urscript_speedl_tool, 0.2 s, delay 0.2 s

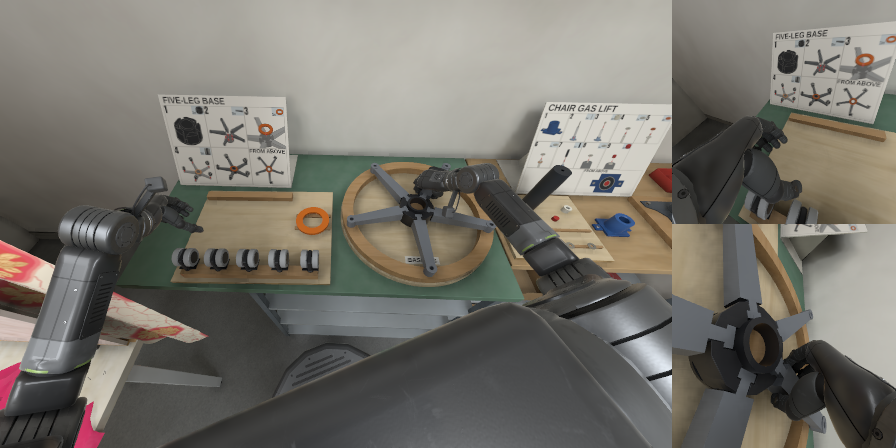R 312 595 554, 27 90 35, -81 1 59, 27, tips 15 26 124, 21 68 126, 4 68 126, -13 67 122, -28 61 109. L -363 481 359, 34 89 30, 64 1 -77, 60, tips 15 -9 124, 21 -85 126, 4 -84 125, -12 -85 122, -28 -87 109. Base. Head -20 54. Camera 649, 0 81 58, 100 0 0

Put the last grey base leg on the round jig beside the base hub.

speedl(in_tool([0.007, -0.001, 0.012, 0.00, 0.00, 0.00]), a=5) # right
rq_move(222) # right
set_thumb([0.000, 0.000, 0.000]) # right
set_index([0.000, 0.000, 0.000]) # right
set_middle([0.000, 0.000, 0.000]) # right
set_ring([0.000, 0.000, 0.000]) # right
set_little([0.000, 0.000, 0.000]) # right
speedl(in_tool([0.000, 0.000, 0.000, 0.00, 0.00, 0.00]), a=5) # left
rq_move(95) # left
set_thumb([0.000, 0.000, 0.000]) # left
set_index([0.000, 0.000, 0.000]) # left
set_middle([0.000, 0.000, 0.000]) # left
set_ring([0.000, 0.000, 0.000]) # left
set_little([0.000, 0.000, 0.000]) # left
set_base([0.000, 0.000, 0.00])
set_head([0.00, 0.00])
